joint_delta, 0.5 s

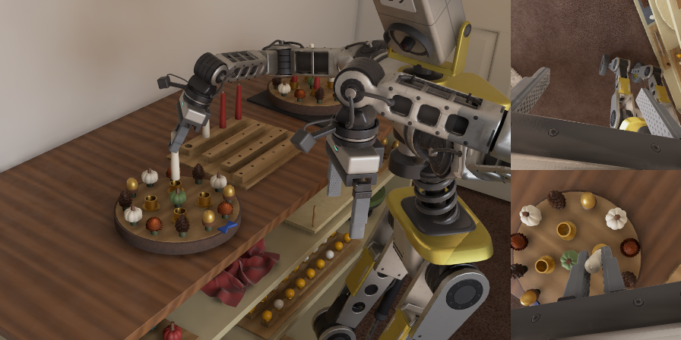R joints 64 55 -60 106 -120 84 45, 518 -267 170, 42 0 -91, 1 -100 0, 15. L joints 7 115 19 119 125 -99 35, 296 341 356, 0 0 -100, 0 -100 0, 110. Torso joints 423. Base. Camera 608 1184 914, -17 -86 -49, -98 18 3

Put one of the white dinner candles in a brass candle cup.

R465500486494471461505485 B500500500
